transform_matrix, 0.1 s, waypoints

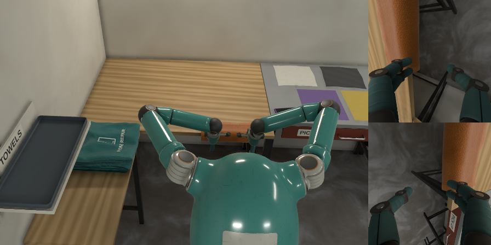R 508 -88 832, 48 0 -88, 88 1 48, 69, tips 0 -44 146, 12 43 147, -12 42 147. L 515 107 830, 50 0 -87, -87 0 -50, 69, tips 0 44 146, 12 -43 147, -12 -42 147. Base. Camera -861 185 2074, 77 4 -63, 5 -100 0
right matrix: -0.006 0.880 0.476 0.508 1.000 0.005 0.004 -0.088 0.001 0.476 -0.880 0.832; gripper: 0.069; thumb: 0.000 -0.044 0.146; index: 0.012 0.043 0.147; middle: -0.012 0.042 0.147
left matrix: 0.002 -0.867 0.498 0.515 -1.000 -0.004 -0.002 0.107 0.004 -0.498 -0.867 0.830; gripper: 0.069; thumb: 0.000 0.044 0.146; index: 0.012 -0.043 0.147; middle: -0.012 -0.042 0.147
base: 0.000 0.000 0.000

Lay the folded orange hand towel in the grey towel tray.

right matrix: -0.004 0.844 0.537 0.508 1.000 0.004 0.001 -0.087 -0.002 0.537 -0.844 0.829; gripper: 0.070; middle: -0.012 0.043 0.147
left matrix: 0.002 -0.827 0.563 0.515 -1.000 -0.003 0.000 0.106 0.002 -0.563 -0.827 0.826; gripper: 0.070; middle: -0.012 -0.043 0.147
base: 0.001 0.000 0.000
